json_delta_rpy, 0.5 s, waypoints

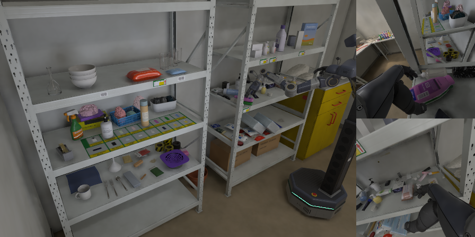R 407 -213 211, 27 78 -56, 94 -33 -1, 74, tips 15 2 125, 23 92 126, 6 92 126, -10 41 66, -21 40 59. L 574 569 97, 30 15 -94, 43 -90 0, 73, tips 15 -3 124, 24 -90 125, 6 -91 125, -10 -40 66, -21 -40 60. Base. Camera -834 2207 942, 75 -47 -47, -53 -85 0

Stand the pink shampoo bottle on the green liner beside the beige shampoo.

{"right": {"position": {"x": 0.1, "y": 0.2, "z": -0.1}, "thumb": {"thumb_x": -0.1, "thumb_y": -0.8, "thumb_z": 0.2}, "middle": {"middle_x": 0.0, "middle_y": -0.2, "middle_z": 0.0}, "ring": {"ring_x": 0.0, "ring_y": 0.0, "ring_z": -0.4}, "little": {"little_x": 0.3, "little_y": 0.0, "little_z": 0.0}}, "left": {"position": {"x": 13.7, "y": 7.1, "z": -41.7}, "rotation": {"roll": -0.2, "pitch": -0.4, "yaw": 0.0}, "grip": 0.77, "thumb": {"thumb_x": 0.1, "thumb_y": 0.2, "thumb_z": 0.0}, "index": {"index_x": 0.0, "index_y": -0.2, "index_z": 0.0}, "middle": {"middle_x": 0.0, "middle_y": -0.2, "middle_z": 0.0}, "ring": {"ring_x": 0.0, "ring_y": 0.0, "ring_z": -0.3}, "little": {"little_x": 0.3, "little_y": 0.0, "little_z": 0.1}}, "base": {"forward": 0.0, "left": -0.1, "turn_left": 0.0}}
